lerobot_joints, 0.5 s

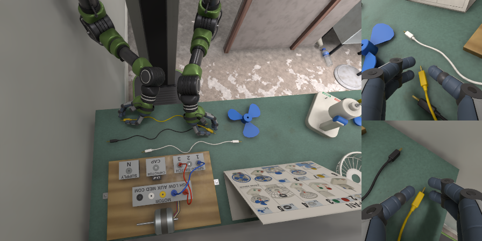R joints -37 -11 108 139 76 -18, 426 -174 47, 17 -78 -60, -80 -46 37, 20, tips 0 -19 145, 12 18 147, -12 18 147. L joints -21 -9 107 159 57 -52, 522 199 47, 45 66 -60, 58 -73 -37, 19, tips 0 18 145, 12 -18 147, -12 -18 146. Torso joints 614. Base. Camera 718 -8 776, -33 10 -94, 13 99 6
{"right_j1.pos": -37.1, "right_j2.pos": -10.6, "right_j3.pos": 108.2, "right_j4.pos": 139.4, "right_j5.pos": 75.9, "right_j6.pos": -17.6, "right_grip.pos": 16, "right_thumb_x.pos": 0.0, "right_thumb_y.pos": -19.0, "right_thumb_z.pos": 145.4, "right_index_x.pos": 11.5, "right_index_y.pos": 17.9, "right_index_z.pos": 146.7, "right_middle_x.pos": -11.5, "right_middle_y.pos": 18.0, "right_middle_z.pos": 146.7, "left_j1.pos": -21.3, "left_j2.pos": -9.0, "left_j3.pos": 106.9, "left_j4.pos": 159.3, "left_j5.pos": 56.6, "left_j6.pos": -52.3, "left_grip.pos": 15, "left_thumb_x.pos": 0.0, "left_thumb_y.pos": 18.4, "left_thumb_z.pos": 145.1, "left_index_x.pos": 11.5, "left_index_y.pos": -17.9, "left_index_z.pos": 146.8, "left_middle_x.pos": -11.5, "left_middle_y.pos": -18.3, "left_middle_z.pos": 146.1, "t1.pos": 613.5, "forward.pos": 0.0, "left.pos": 0.0, "turn_left.pos": 0.0}

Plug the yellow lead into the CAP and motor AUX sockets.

{"right_j1.pos": -37.5, "right_j2.pos": -11.0, "right_j3.pos": 107.4, "right_j4.pos": 139.4, "right_j5.pos": 74.7, "right_j6.pos": -17.1, "right_grip.pos": 16, "right_thumb_x.pos": 0.0, "right_thumb_y.pos": -19.1, "right_thumb_z.pos": 145.3, "right_index_x.pos": 11.5, "right_index_y.pos": 18.5, "right_index_z.pos": 146.4, "right_middle_x.pos": -11.5, "right_middle_y.pos": 18.2, "right_middle_z.pos": 146.0, "left_j1.pos": -21.9, "left_j2.pos": -9.3, "left_j3.pos": 105.7, "left_j4.pos": 158.5, "left_j5.pos": 55.9, "left_j6.pos": -51.2, "left_grip.pos": 16, "left_thumb_x.pos": 0.0, "left_thumb_y.pos": 18.4, "left_thumb_z.pos": 145.1, "left_index_x.pos": 11.5, "left_index_y.pos": -18.3, "left_index_z.pos": 146.2, "left_middle_x.pos": -11.5, "left_middle_y.pos": -18.2, "left_middle_z.pos": 146.1, "t1.pos": 613.5, "forward.pos": -0.1, "left.pos": 0.0, "turn_left.pos": 0.0}
